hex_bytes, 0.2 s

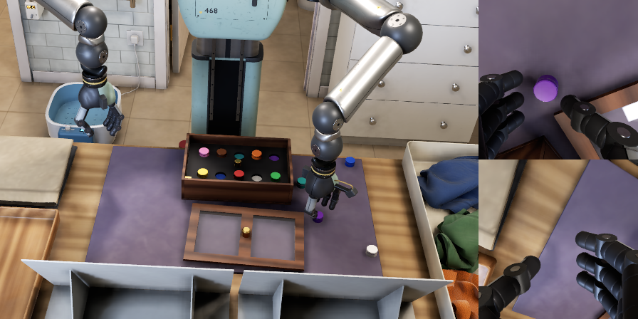R -306 1129 1422, 0 100 0, 86 0 51, 35, tips 0 -27 145, 23 26 147, 0 26 147, -23 25 147. L 273 1258 1277, 3 100 5, -58 6 -81, 36, tips 0 12 145, 23 -43 147, 0 -42 147, -23 -42 147. Base. Camera 1314, 4 65 76, 100 -6 0

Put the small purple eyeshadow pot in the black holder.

800800800800800800B808008008008008008008008008008008008007F580382E800800800B64800800800800800800800800800800800800800800800
